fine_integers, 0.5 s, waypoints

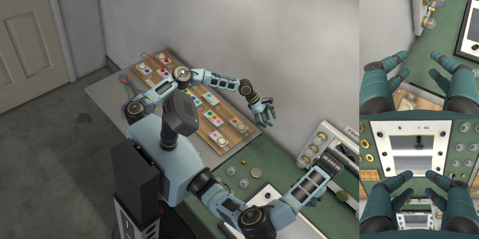R 322 -459 389, 0 0 -100, 0 100 0, 20, tips 19 -18 131, 19 18 131, -19 18 131, -19 -18 131. L 628 -95 229, 27 -69 -67, -93 -37 0, 38, tips 19 27 131, 19 -27 131, -19 -27 131, -19 27 131. Base. Camera -430 -520 1500, 44 43 -79, 76 -64 7
32245,-45875,38904,5,-31398,-26,2008,1858,-1793,13127,1857,1834,13119,-1857,1834,13119,-1857,-1834,13120,62798,-9495,22856,20777,-14138,9263,3750,1851,2697,13131,1857,-2674,13112,-1857,-2665,13089,-1857,2679,13091,0,0,0

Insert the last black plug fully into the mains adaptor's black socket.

32246,-45983,38859,6,-31409,-18,2007,1858,-1814,13133,1857,1857,13136,-1857,1857,13136,-1857,-1857,13136,62799,-9612,22852,20779,-14136,9263,3751,1851,2739,13127,1857,-2740,13108,-1857,-2697,13095,-1857,2765,13140,106,2545,103
